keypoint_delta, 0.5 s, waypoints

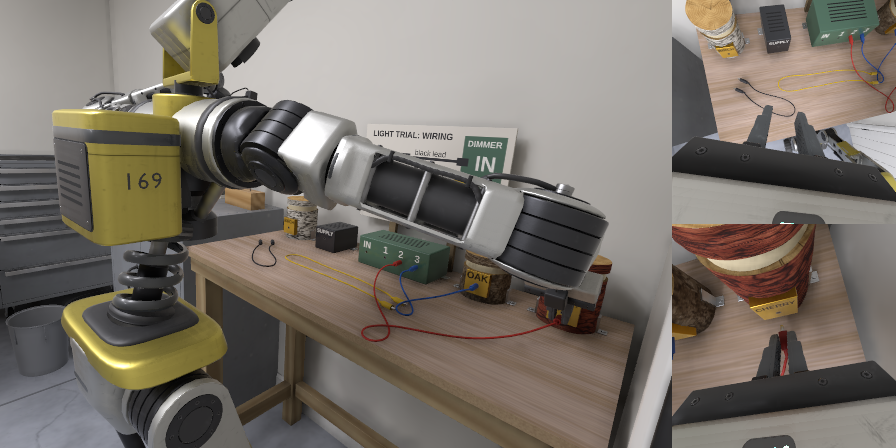R 456 302 659, 38 82 42, 74 0 -67, 11. L -227 58 1005, 46 87 21, 41 0 -91, 32. Base. Camera 352, 2 22 97, 100 -7 0

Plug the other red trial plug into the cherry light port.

R503502505510500493494500507 L500500500
